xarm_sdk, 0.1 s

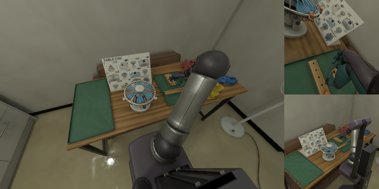R 486 -310 119, 3 2 -100, 83 56 4, 15, tips 18 26 106, 17 68 108, 7 44 75, -10 40 66, -21 39 59. Base. Camera 14 129 708, 59 -18 -79, -30 -95 0
arm.set_servo_cartesian([485.9, -309.8, 119.0, 177.9, -0.3, 123.9])
arm.set_gripper_position(132)
arm.move_thumb(17.7, 25.8, 106.1)
arm.move_index(17.3, 67.9, 107.6)
arm.move_middle(6.5, 43.6, 74.5)
arm.move_ring(-9.7, 39.9, 65.9)
arm.move_little(-21.0, 39.0, 59.2)
base.move(0.0, 0.0, 0.0)

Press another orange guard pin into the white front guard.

arm.set_servo_cartesian([478.9, -362.5, 82.0, 177.9, -0.3, 131.9])
arm.set_gripper_position(136)
arm.move_thumb(17.7, 25.7, 106.2)
arm.move_index(16.9, 68.5, 108.2)
arm.move_middle(6.5, 43.6, 73.8)
arm.move_ring(-9.5, 40.7, 64.9)
arm.move_little(-21.6, 39.1, 58.8)
base.move(0.0, 0.1, 0.0)
